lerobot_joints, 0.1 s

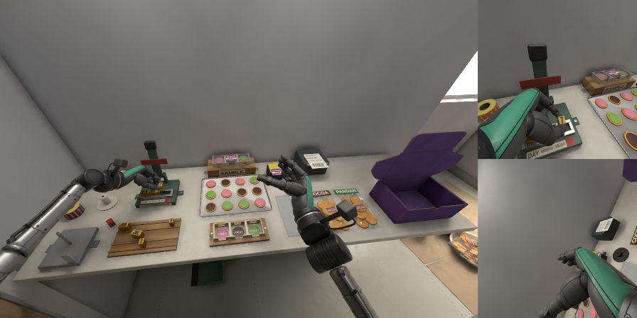R joints -22 14 -9 132 -36 -14 144, 455 -142 274, 71 68 17, 70 -71 -9, 96, tips 15 -12 123, 21 106 124, 4 106 125, -13 107 122, -28 104 102. L joints 36 39 -30 69 79 -45 8, 612 241 85, 2 -61 -79, -100 -3 -1, 6, tips 15 -32 124, 16 -59 126, 7 -45 63, -10 -43 56, -22 -42 51. Torso joints 327. Base. Camera 109 -9 595, 77 -9 -63, -11 -99 1
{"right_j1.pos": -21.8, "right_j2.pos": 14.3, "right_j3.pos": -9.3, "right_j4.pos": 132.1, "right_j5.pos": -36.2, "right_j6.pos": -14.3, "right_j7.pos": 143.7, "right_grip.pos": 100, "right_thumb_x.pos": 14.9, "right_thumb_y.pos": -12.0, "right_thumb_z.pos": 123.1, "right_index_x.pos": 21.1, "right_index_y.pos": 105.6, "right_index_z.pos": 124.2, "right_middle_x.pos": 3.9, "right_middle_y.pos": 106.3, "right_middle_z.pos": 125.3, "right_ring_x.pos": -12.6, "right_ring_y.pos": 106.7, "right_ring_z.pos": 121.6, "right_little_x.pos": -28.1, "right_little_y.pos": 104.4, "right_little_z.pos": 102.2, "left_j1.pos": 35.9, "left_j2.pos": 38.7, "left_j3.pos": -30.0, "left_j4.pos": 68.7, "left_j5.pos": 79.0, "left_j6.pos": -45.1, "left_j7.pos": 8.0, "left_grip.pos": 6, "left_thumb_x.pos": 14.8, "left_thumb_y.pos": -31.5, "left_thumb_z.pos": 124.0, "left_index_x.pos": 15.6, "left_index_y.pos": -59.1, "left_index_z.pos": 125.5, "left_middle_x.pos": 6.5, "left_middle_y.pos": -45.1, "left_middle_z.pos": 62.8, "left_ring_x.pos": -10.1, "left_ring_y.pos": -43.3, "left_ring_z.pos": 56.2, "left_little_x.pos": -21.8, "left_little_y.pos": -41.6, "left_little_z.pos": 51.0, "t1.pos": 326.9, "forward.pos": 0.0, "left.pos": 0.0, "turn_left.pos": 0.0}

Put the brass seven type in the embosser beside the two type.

{"right_j1.pos": -21.8, "right_j2.pos": 14.3, "right_j3.pos": -9.3, "right_j4.pos": 132.1, "right_j5.pos": -36.2, "right_j6.pos": -14.2, "right_j7.pos": 143.7, "right_grip.pos": 100, "right_thumb_x.pos": 14.9, "right_thumb_y.pos": -12.0, "right_thumb_z.pos": 123.1, "right_index_x.pos": 21.1, "right_index_y.pos": 105.6, "right_index_z.pos": 124.3, "right_middle_x.pos": 3.9, "right_middle_y.pos": 106.3, "right_middle_z.pos": 125.3, "right_ring_x.pos": -12.6, "right_ring_y.pos": 106.7, "right_ring_z.pos": 121.6, "right_little_x.pos": -28.1, "right_little_y.pos": 104.3, "right_little_z.pos": 102.2, "left_j1.pos": 35.8, "left_j2.pos": 38.7, "left_j3.pos": -30.1, "left_j4.pos": 68.7, "left_j5.pos": 78.7, "left_j6.pos": -44.7, "left_j7.pos": 8.2, "left_grip.pos": 0, "left_thumb_x.pos": 16.5, "left_thumb_y.pos": -46.9, "left_thumb_z.pos": 119.2, "left_index_x.pos": 17.6, "left_index_y.pos": -44.8, "left_index_z.pos": 120.2, "left_middle_x.pos": 6.4, "left_middle_y.pos": -44.5, "left_middle_z.pos": 63.0, "left_ring_x.pos": -10.4, "left_ring_y.pos": -42.8, "left_ring_z.pos": 56.0, "left_little_x.pos": -21.2, "left_little_y.pos": -40.8, "left_little_z.pos": 51.2, "t1.pos": 327.0, "forward.pos": 0.0, "left.pos": 0.0, "turn_left.pos": 0.0}
